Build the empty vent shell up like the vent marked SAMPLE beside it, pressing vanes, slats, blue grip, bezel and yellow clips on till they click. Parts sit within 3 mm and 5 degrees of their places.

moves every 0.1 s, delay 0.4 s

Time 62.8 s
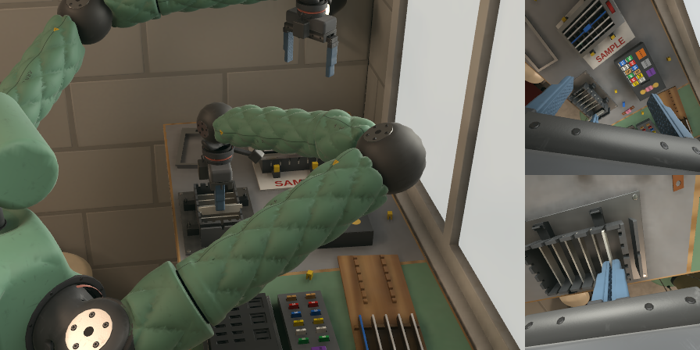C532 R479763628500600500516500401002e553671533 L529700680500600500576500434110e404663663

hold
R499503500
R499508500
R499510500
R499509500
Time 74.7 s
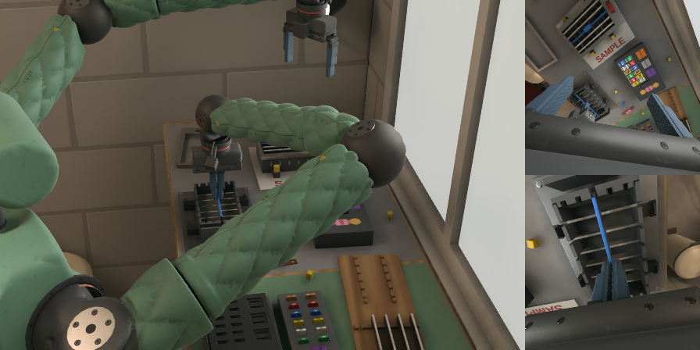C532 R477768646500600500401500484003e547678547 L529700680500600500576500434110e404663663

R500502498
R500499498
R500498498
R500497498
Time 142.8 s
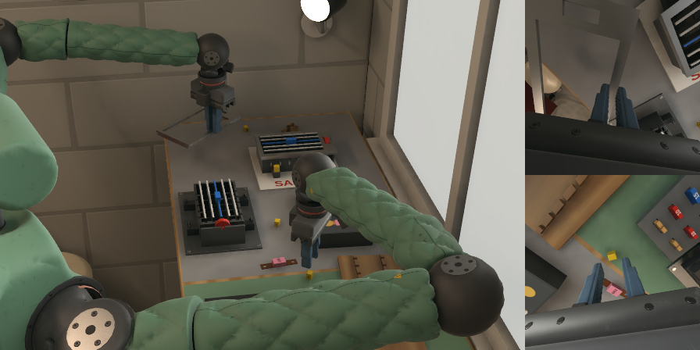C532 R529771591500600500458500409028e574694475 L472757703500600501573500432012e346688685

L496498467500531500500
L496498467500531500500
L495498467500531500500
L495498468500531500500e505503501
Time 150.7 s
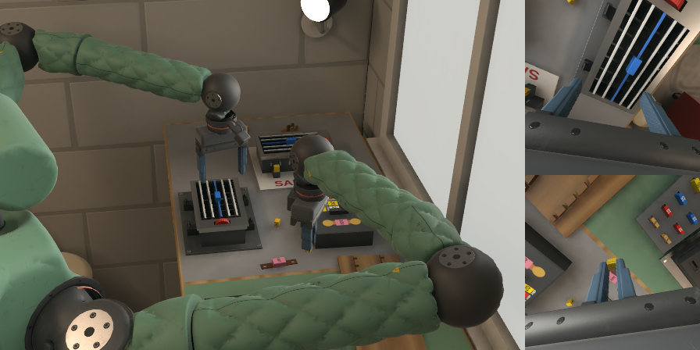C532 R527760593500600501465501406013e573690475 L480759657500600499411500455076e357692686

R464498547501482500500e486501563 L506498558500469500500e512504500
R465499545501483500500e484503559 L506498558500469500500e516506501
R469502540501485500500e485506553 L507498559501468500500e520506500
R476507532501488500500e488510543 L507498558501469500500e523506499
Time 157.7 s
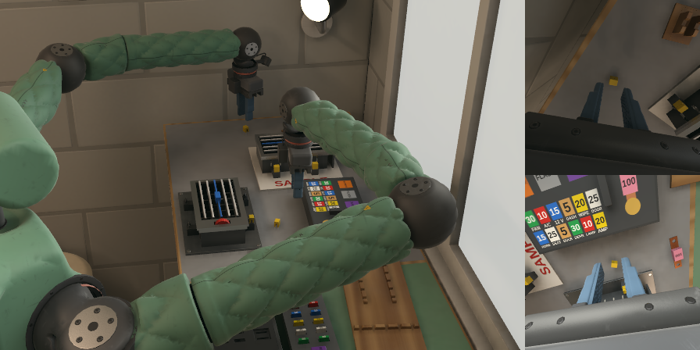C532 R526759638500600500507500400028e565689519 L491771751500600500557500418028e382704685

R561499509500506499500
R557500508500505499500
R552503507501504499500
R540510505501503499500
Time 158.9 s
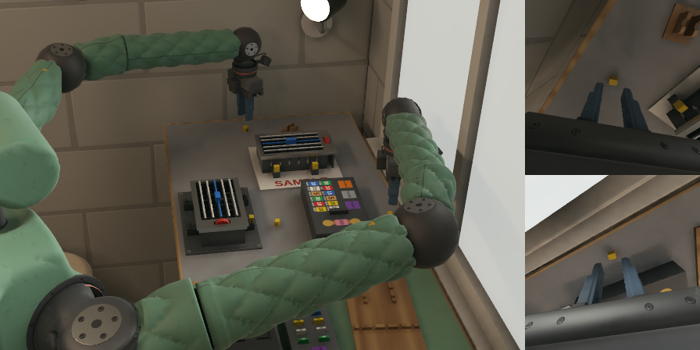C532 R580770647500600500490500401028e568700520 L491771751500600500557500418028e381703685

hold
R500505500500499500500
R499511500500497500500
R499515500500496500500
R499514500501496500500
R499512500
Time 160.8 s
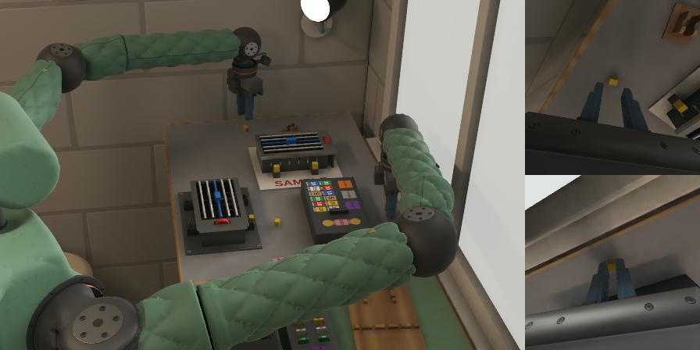C532 R579778647500600500496500400013e568705521 L491771751500600500557500418028e381704685

R454478506500497500500
R443490508500496500500
R437499508499496500500e491498521
R437499507500496501500e490497524
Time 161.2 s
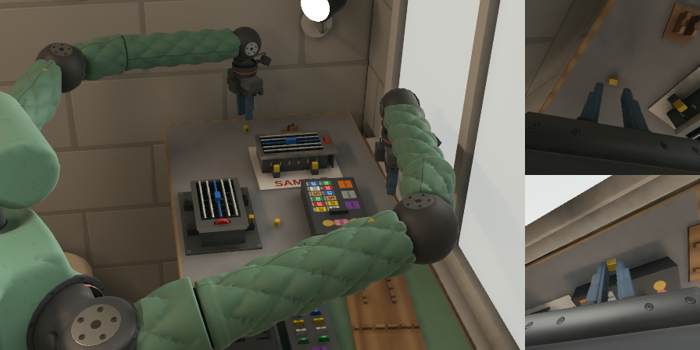C532 R577761647500600501496501400013e567696520 L491771751500600500557500418028e381703685

R435498508500495501500
R436498507500495501500
R437498508500496500500
R438498508500496500500
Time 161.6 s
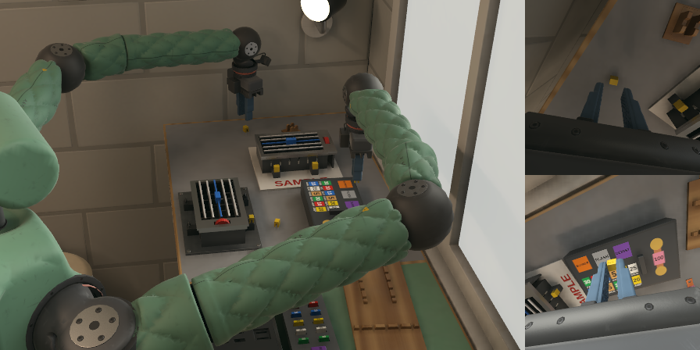C532 R558756650501600500501500400013e565692524 L491771751500600500557500418028e381704685

R437498507500496500500e484500531
R437500507500496501500e483500531
R443501506501496501500e483501530
R454505505501497501500
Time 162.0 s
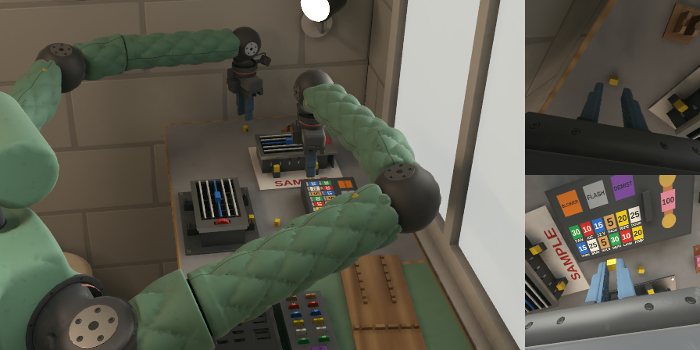C532 R528756654500600500508500400013e560689532 L491771751500600500557500418028e381704685

R471515503500498500500
R486525501
R496527499
R500522498
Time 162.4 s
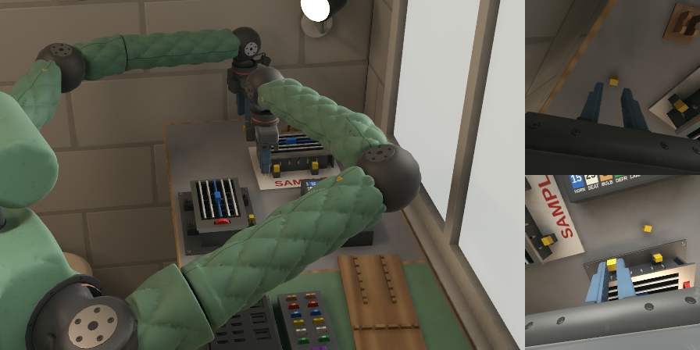C532 R502756658500600500514500401013e554687542 L490771751500600499557499418028e381704685

R501513498
hold
hold
hold
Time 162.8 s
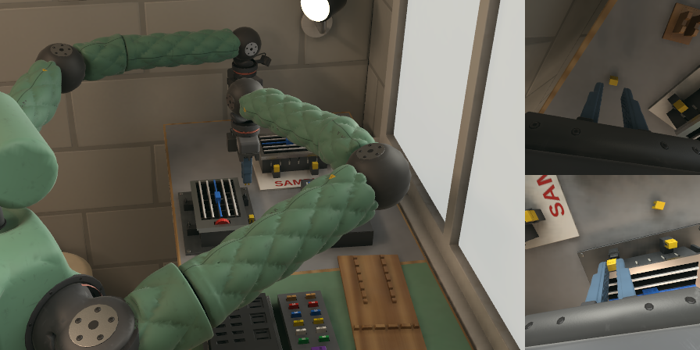C532 R494765659500600500515500401013e552691548 L491771751500600500557500418028e382704685

hold
hold
hold
hold
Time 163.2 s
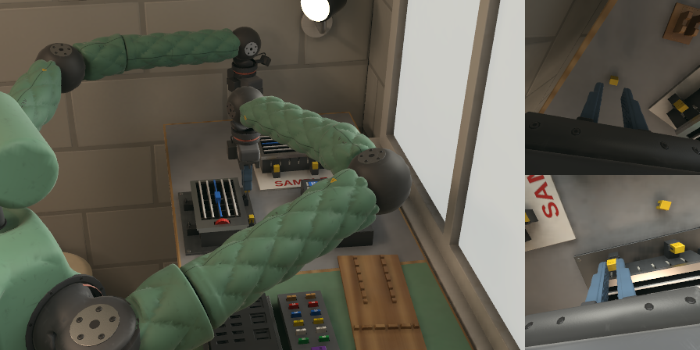C532 R494769659500600500515500401013e552693548 L490771751500600500557500418028e381703685

hold
R498501497
R497505496
R497508497
R499508499
R500508499e498509507
R500508499e499509505
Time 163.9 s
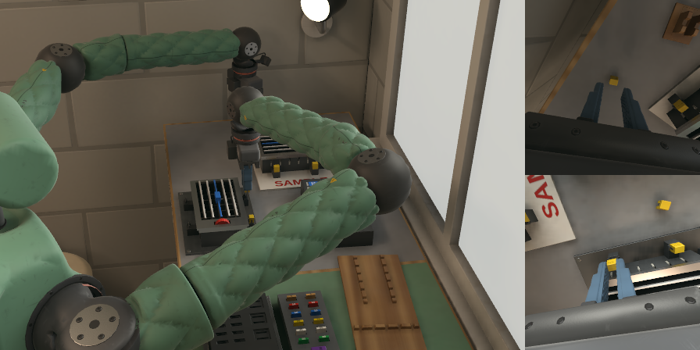C532 R494769659500600500515500401013e552693548 L491771751500600500557500418028e381704685

R500508499e499509505
R500510499
R500511498
R500509499500499501500
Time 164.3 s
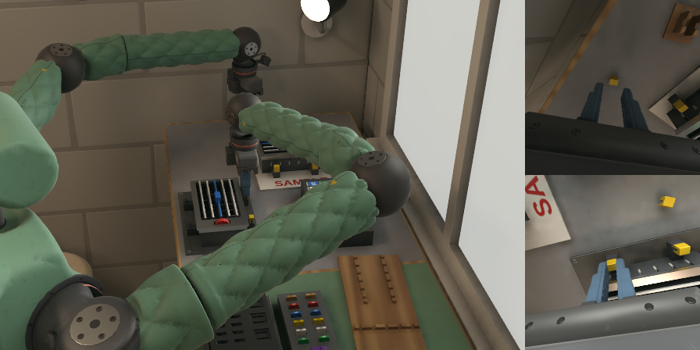C532 R493773658500600500515500401013e552695549 L491771751500600500557500418028e382704685

R500505499
R500500499
R500497498
R500495498
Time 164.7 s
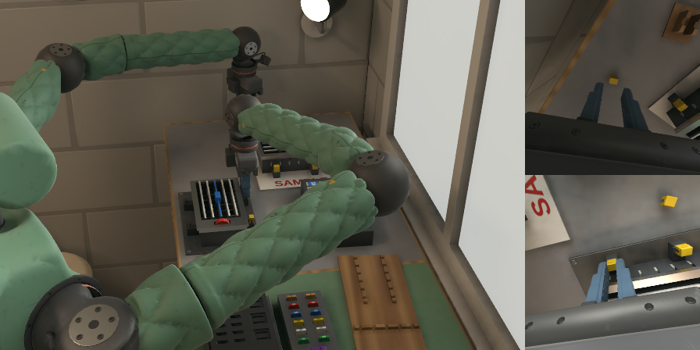C532 R493774658501600501515500401013e552694549 L490771751500600500557500418028e382704685

hold
hold
R500495499
hold
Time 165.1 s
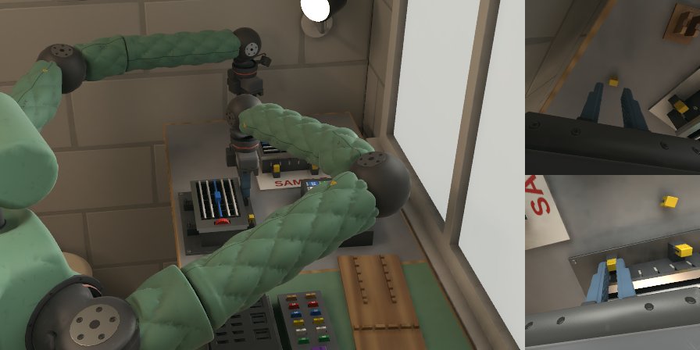C532 R493774658500600500516500401013e552695548 L491772752500600499557500418028e382704685

R500498498
hold
hold
hold
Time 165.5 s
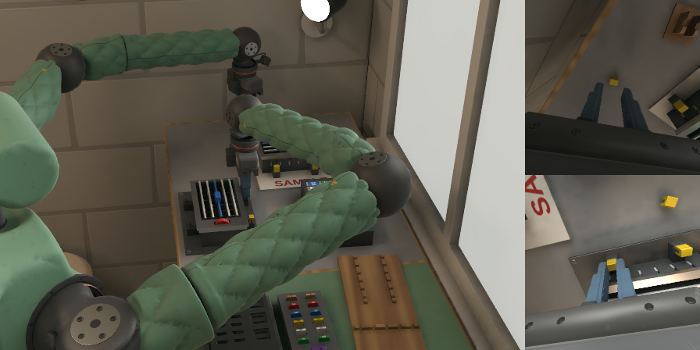C532 R493774658500600500516501401013e552695548 L491771752500600500557500418028e381703685

R500499499500500500500
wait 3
R500499498500500500510
R500499498500500500507
R500498499
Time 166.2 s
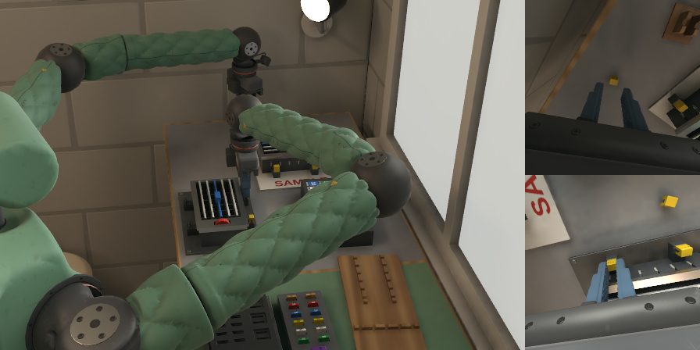C532 R493774658500600501516501401013e552695548 L491771751500600500557500418028e381703685

R500490499
R500479499
R504468494500503500500
R510462488500507500508
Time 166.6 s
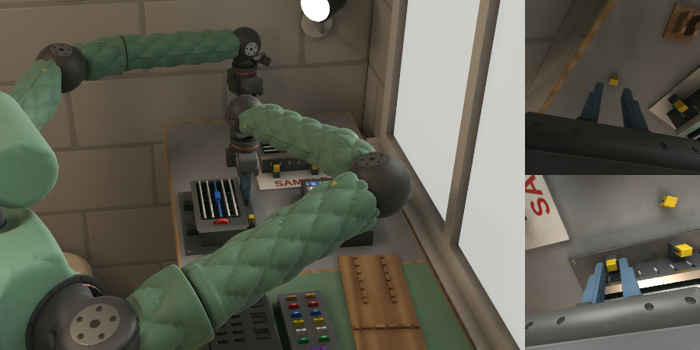C532 R493774658500600500516500401020e552695548 L491771751500600500557500418028e382704685

R521470477500514500500e509486478
R531484465500522500500
R535496461500524500500
R533503464500522500500
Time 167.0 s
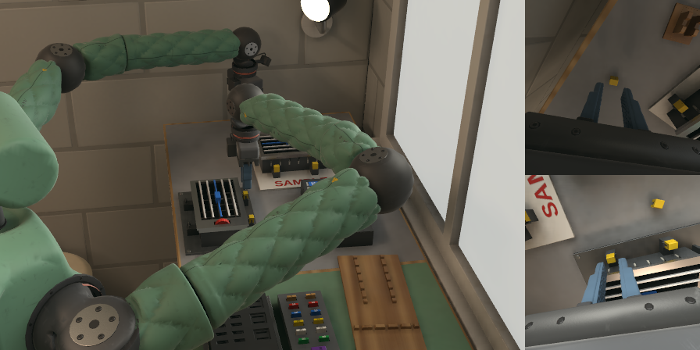C532 R493766658500600500514500401020e553692547 L491771751500600500557500418028e381703685

R522511475500516500500
R513521485499510500500
R505525493
R502523497500501500500e502514505
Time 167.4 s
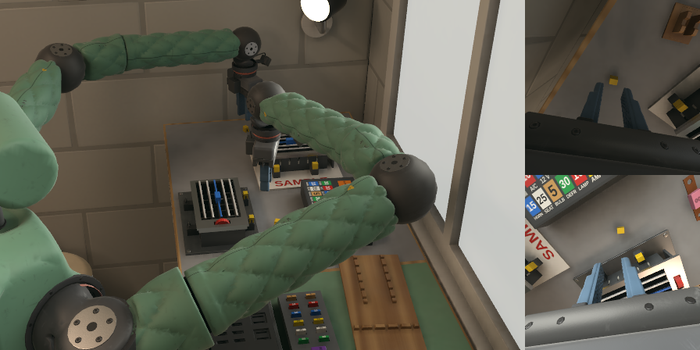C532 R507759643500600501483501401028e559686531 L491771751500600500557500418028e382704685

R500515498
R500505498
R499499499
hold
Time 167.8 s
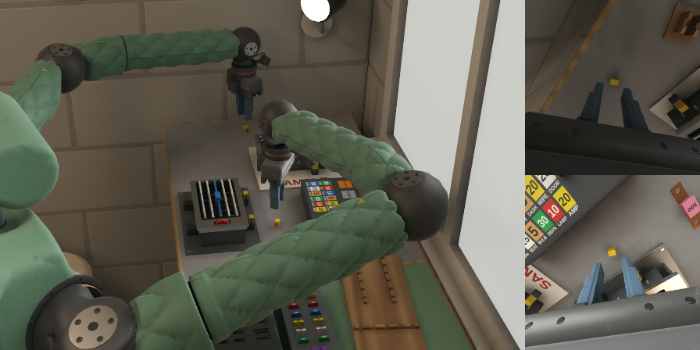C532 R512768638500600500471500404028e563689525 L490771752500600500557500418028e381704685

hold
hold
hold
hold
hold
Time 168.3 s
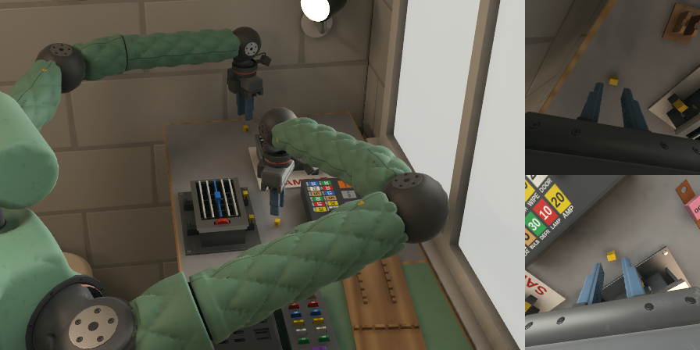C532 R512771638500600500471500404028e564691525 L491771751500600500557500418028e381704685

R499508500500498500500
R499517500500496500500
R500521500500496500500
R501516499
R500509498
R500501499500500500472
hold
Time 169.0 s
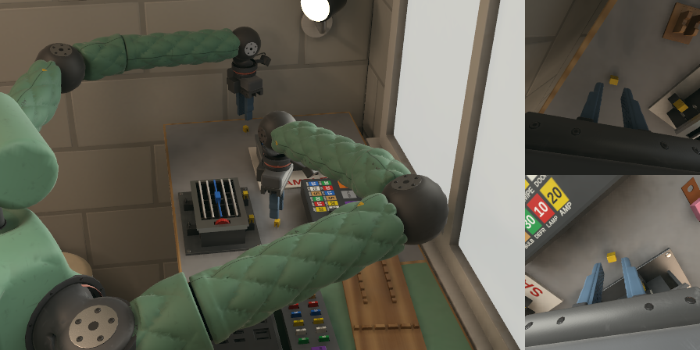C532 R511774638500600500473500404028e564693526 L490771751500600500557500418028e381704685

hold
hold
R500497498
R500488498
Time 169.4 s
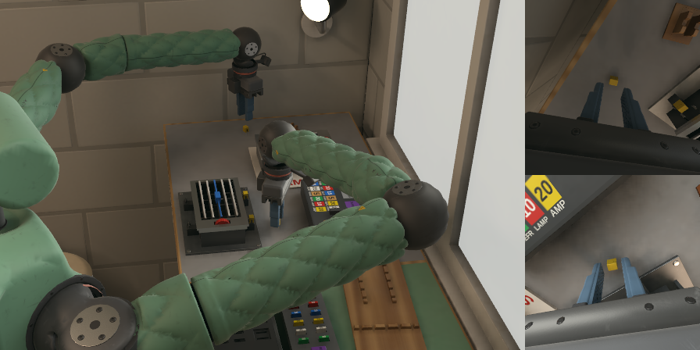C532 R512780639500600500475500403022e564696527 L491771751500600500557500418028e381704685

R500477499
R499465499e497487500
R497457498e496483499
R490456496500498500500e495483500
R479461494500495500500
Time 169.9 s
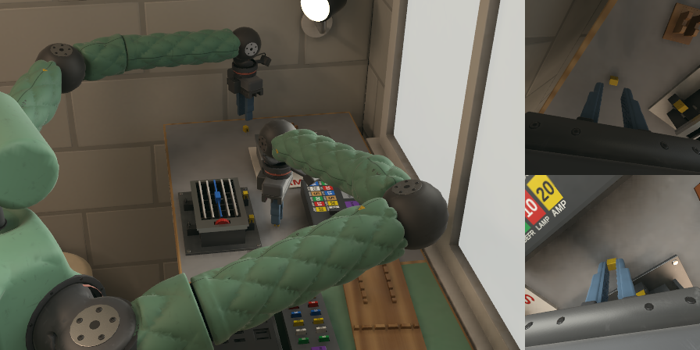C532 R512778638500600500475500403013e564695526 L491771751500600500557500418028e382704685

R462475492500491500500
R448488489500488500500
R443497487500487500500e489498523
R440498487500486500500e488497524
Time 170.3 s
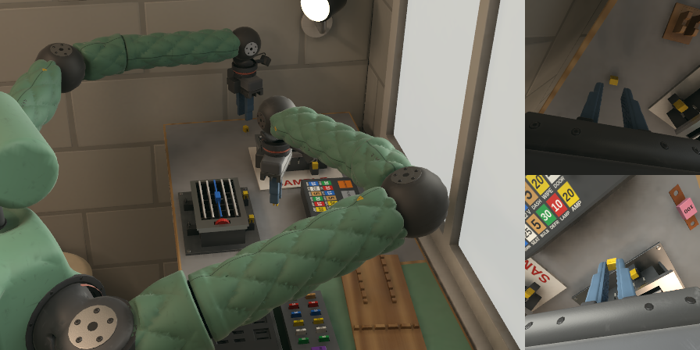C532 R510762638500600500476500403013e563687524 L490771751500600500557500418028e381704685

R441499487500486501500e487499526
R443500487500487501500
R451502488500489500500
R460508490500491500500
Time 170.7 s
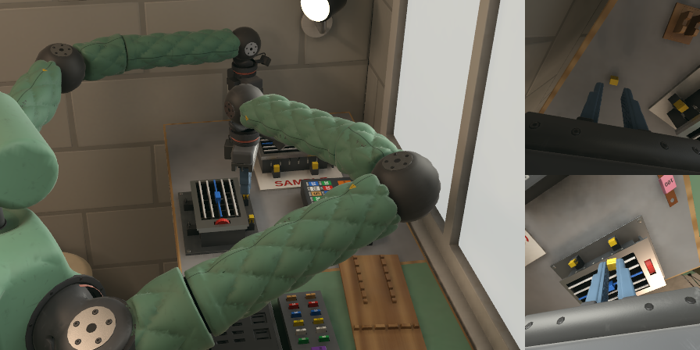C532 R494756635500600500489500401013e559682529 L490771751500600500557500418028e382704685

R476517494500494501500
R491524497e499517512
R498525498e501515508
R499521498e501514507
